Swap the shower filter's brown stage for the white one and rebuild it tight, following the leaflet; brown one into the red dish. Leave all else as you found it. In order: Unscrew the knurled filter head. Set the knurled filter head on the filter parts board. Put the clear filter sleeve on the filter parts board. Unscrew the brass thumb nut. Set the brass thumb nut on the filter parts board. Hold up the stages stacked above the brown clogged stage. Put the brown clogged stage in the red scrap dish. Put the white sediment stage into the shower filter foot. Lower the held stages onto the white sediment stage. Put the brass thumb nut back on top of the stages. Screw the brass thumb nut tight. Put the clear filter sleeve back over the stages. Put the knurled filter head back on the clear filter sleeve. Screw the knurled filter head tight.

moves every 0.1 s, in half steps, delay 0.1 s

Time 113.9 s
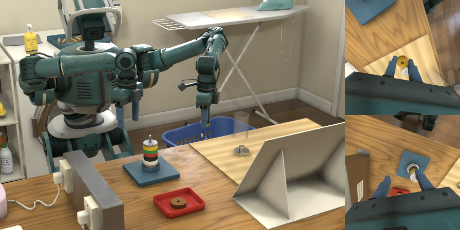C522 R460677666500600500556500583066e385633671 L527690695500600500523500597029e541634768

R401498495 L432476460499470498500
R401496495 L427476456499466498500
R401496495 L427476456500464500500e456470448
R403496495 L427478456500466500500e451472449
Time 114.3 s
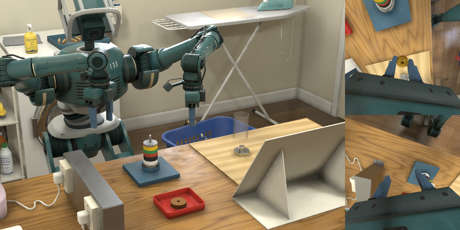C522 R438677665500600500556500583066e364634669 L513686687501600500500500600029e534630758

R409496496 L427480456498466501500e451478452
R426496496 L427488456498466501500
R449498497 L427496456500466500500
R474500499 L428506458500466500500
